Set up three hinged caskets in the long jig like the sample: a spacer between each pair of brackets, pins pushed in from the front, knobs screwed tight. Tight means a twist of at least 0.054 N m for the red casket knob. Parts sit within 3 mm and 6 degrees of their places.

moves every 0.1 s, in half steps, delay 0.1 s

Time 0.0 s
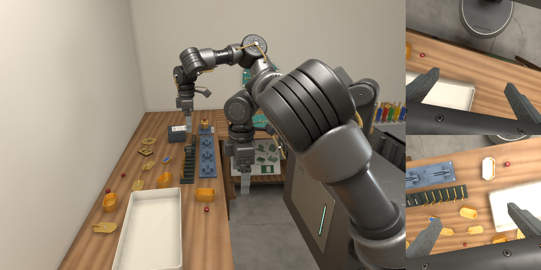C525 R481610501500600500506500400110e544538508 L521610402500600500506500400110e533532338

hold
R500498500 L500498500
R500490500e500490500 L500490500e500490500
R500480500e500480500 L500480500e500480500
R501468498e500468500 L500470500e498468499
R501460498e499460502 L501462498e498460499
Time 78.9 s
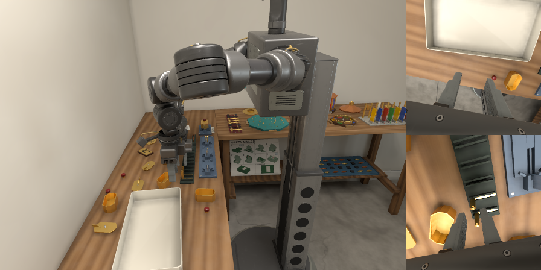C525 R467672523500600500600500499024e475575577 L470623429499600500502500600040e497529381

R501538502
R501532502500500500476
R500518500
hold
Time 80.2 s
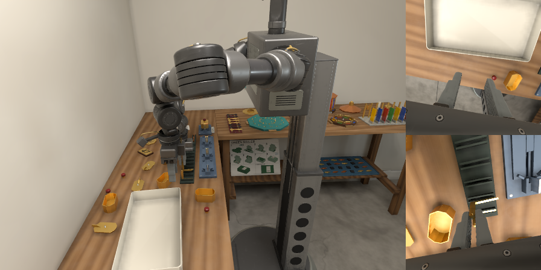C525 R468671524499600500600501503009e475574578 L470623429499600500502500600040e497529381

R554498514500420500500e496486507
R561500514500414500500e496486507
R562500514500410500500
R562500514501410498500
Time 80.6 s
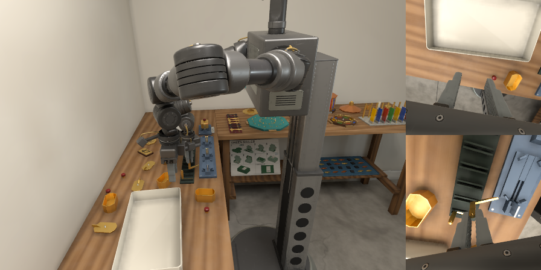C525 R478669526500600500585500552009e474571579 L470623429499600500502500600040e497529381

R562500514501412498500
R561500514500414500500
R559500513500414500500
R551498511500426500500e497490489
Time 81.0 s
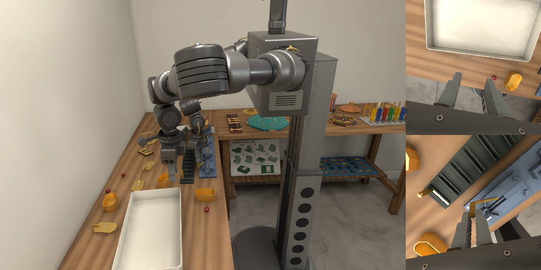C525 R490669529500600500543500590009e473570579 L470624429500600500502500600040e497529381

R541500511501442498500
R527502507501462498500
R514506504500480500500
R504508501
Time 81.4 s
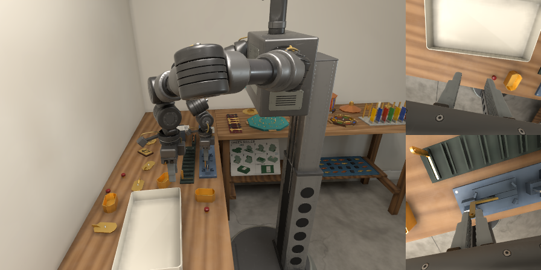C525 R497669530500600500506500600009e473569577 L470623429499600500502500600040e497529381

R502508501
hold
R500502500500500500500
hold
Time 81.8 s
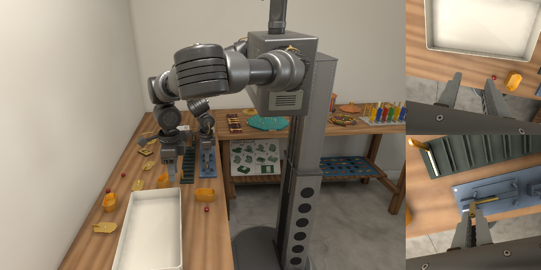C525 R499671531500600500501500600009e473570577 L470623429499600500502500600040e497529381

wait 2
R501500502
R506504502
R506506502500502500500
R504510499
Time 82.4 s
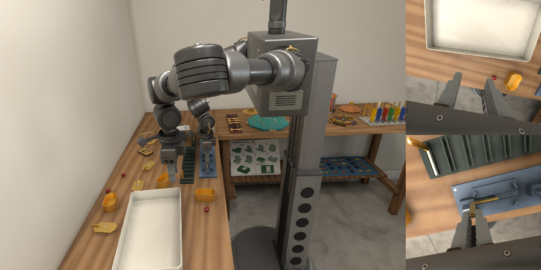C525 R499671531500600500501500600009e473571577 L470623429499600500502500600040e497529381

R500510500
R500512500
R501512498
R501514498
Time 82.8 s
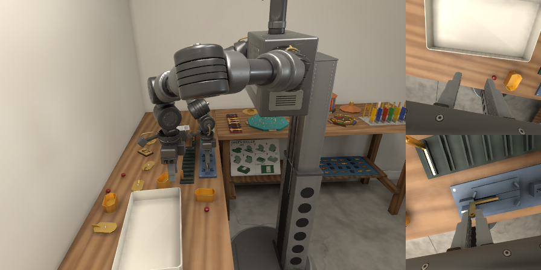C525 R499673531500600500501500600009e474572577 L470623429499600500502500600040e497529381

R501512498
R498512499
R500512500
R500512500
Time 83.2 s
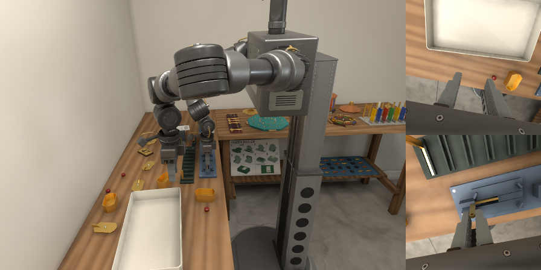C525 R499676530500600500501500600009e475574577 L470623429499600500502500600040e497529381

R500510500
hold
hold
R500502500500500500512
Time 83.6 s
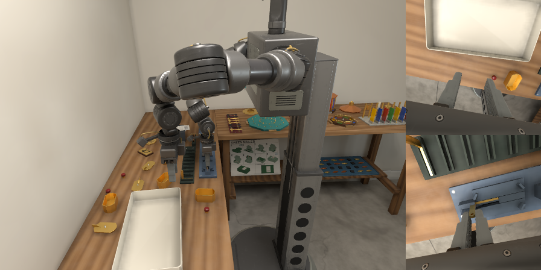C525 R499677530500600500501500600009e475576577 L470623429499600500502500600040e497529381

hold
hold
hold
R500498500
R500488500
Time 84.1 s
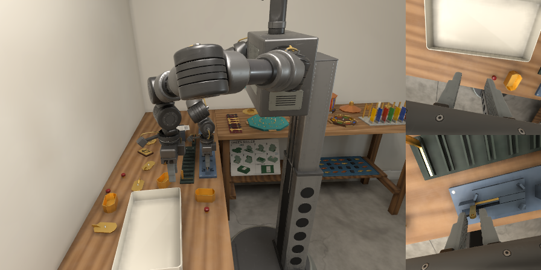C525 R499678530500600500501500600021e475576577 L470624429500600500502500600040e497529381

R500476500
R500458500500502500500
R497450497500506500500
R484460492500520500500
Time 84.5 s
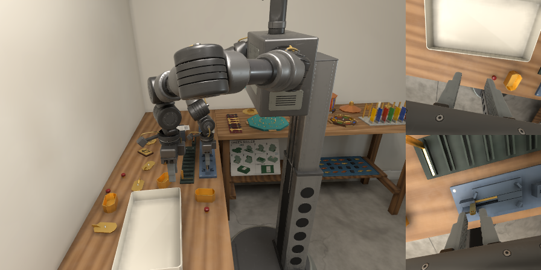C525 R499675530500600500501500600021e474573577 L470623429499600500502500600040e497529381

R472480487501538498503
R458494479501560498500e499494498
R447500474500576500500e500498494
R438500469499586502500
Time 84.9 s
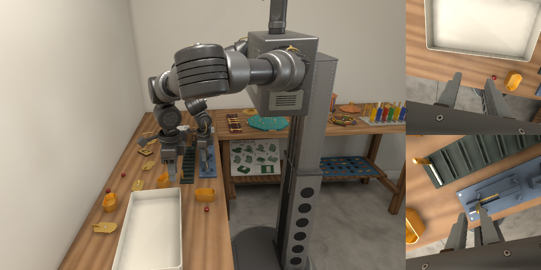C525 R495668528501600500523500597024e473569577 L470623429499600500502500600040e497529381

R438500469500588500500
R438500467500588500500
R438500467500588500500
R438500467499588502500
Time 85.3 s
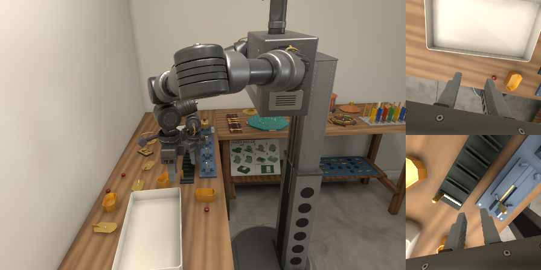C525 R483668522501600500572500569024e473571575 L470624429499600500502500600040e497529381

R438500469499588502500
R445500473500578500500
R454500478500564500500
R471506484500542500500
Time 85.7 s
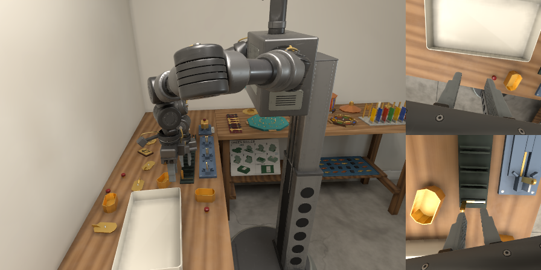C525 R471668516500600500598500520024e475573571 L470623429499600500502500600040e497529381

R482512491499524502500
R495514497499510502500e502504492
R498514499
R500508500500500500500
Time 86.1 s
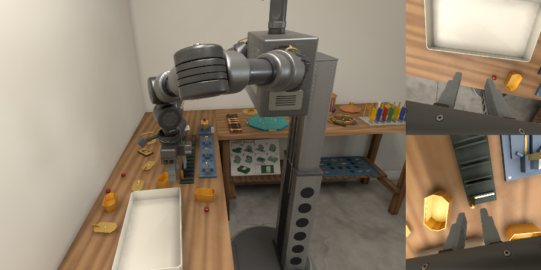C525 R467670514500600500600500500024e475575568 L470624429499600500502500600040e497529381

hold
hold
hold
R501504502
R501518502
